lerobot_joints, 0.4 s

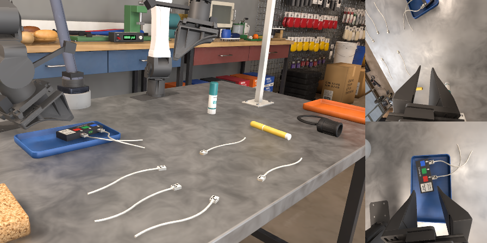R joints -6 -15 142 57 59 82, 235 -191 66, -1 52 -85, 100 2 0, 51. L joints 24 -3 98 70 77 72, 305 104 183, 15 -31 -94, -70 64 -32, 26. Camera 876 -595 288, -58 76 -30, 78 62 6
{"right_j1.pos": -5.6, "right_j2.pos": -15.2, "right_j3.pos": 141.9, "right_j4.pos": 57.2, "right_j5.pos": 58.6, "right_j6.pos": 82.3, "right_grip.pos": 68, "left_j1.pos": 24.2, "left_j2.pos": -3.1, "left_j3.pos": 97.6, "left_j4.pos": 69.9, "left_j5.pos": 77.3, "left_j6.pos": 72.4, "left_grip.pos": 34}

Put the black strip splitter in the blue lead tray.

{"right_j1.pos": -8.3, "right_j2.pos": -18.1, "right_j3.pos": 132.5, "right_j4.pos": 71.0, "right_j5.pos": 58.8, "right_j6.pos": 79.4, "right_grip.pos": 68, "left_j1.pos": 24.2, "left_j2.pos": -3.1, "left_j3.pos": 97.6, "left_j4.pos": 69.9, "left_j5.pos": 77.3, "left_j6.pos": 72.4, "left_grip.pos": 34}
